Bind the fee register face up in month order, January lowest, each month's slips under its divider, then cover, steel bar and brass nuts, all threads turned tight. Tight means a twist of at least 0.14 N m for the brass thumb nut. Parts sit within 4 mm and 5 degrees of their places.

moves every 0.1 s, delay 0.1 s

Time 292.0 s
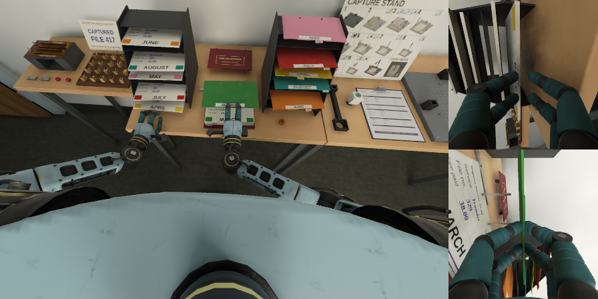C567 R508623346503498600499400498000t519494630i519506631m481506631r481494630e572614252 L426642348510528595497596472013t519515631i519486631m481486631r481514631e380577254 E504567

hold
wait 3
R503499499 L503499499501500500500
hold
hold
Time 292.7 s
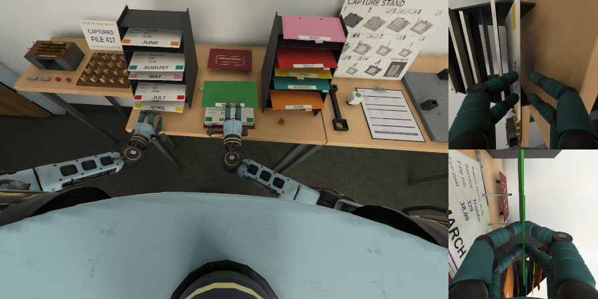C567 R508624346502499600500400499000t519494630i519506631m481506631r481494630e572614252 L426642348510528596497596472013t519515631i519486631m481486631r481514631e380577254 E504567

R501500499
R501500499501500500500 L501499499
hold
hold
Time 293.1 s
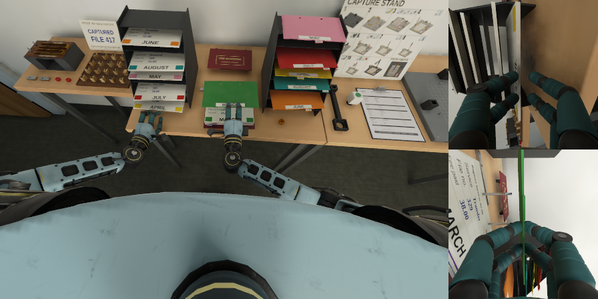C567 R508624346502499600500400499000t519494630i519506631m481506631r481494630e572614252 L426642348510527596497596473013t519515631i519486631m481486631r481514631e380577254 E504567

R501503499
R500507498500500501500
R500509498
R500510498
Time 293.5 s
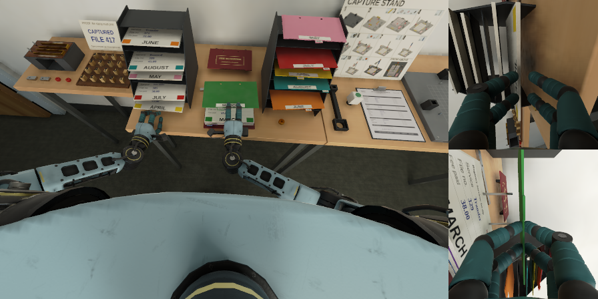C567 R508625346502498600500400498000t519494630i519506631m481506631r481494630e572614252 L427642348510528596497596473013t519515631i519486631m481486631r481514631e380577254 E504567

R500508498
R501508498e499499503
R501508499499500500500
R501508499498500500500
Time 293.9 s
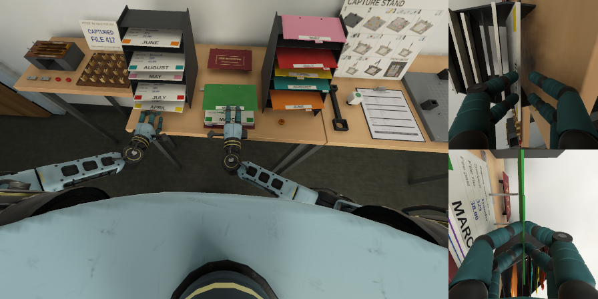C567 R508628346502498600500400498000t519494630i519506631m481506631r481494630e571614252 L427642348510528596497596473013t519515631i519486631m481486631r481514631e380577254 E504567

R500506499
hold
hold
R501500499
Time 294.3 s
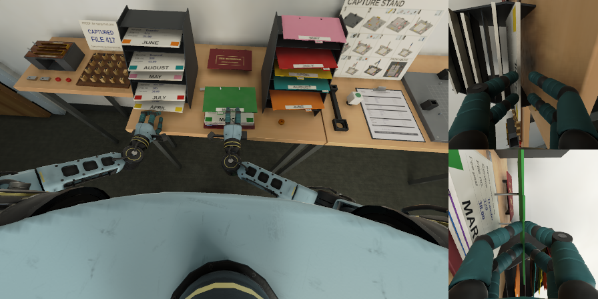C567 R508631346503500600500400500000t519494630i519506631m481506631r481494630e571614253 L427642348510527596497596473013t519515631i519486631m481486631r481514631e380578254 E504567

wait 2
R501502499498500501500 L501499502
R501505499496500501500t500515493i500474483 L501499507
R501508499494500501500 L502499512
R501511499493500500500 L502499514
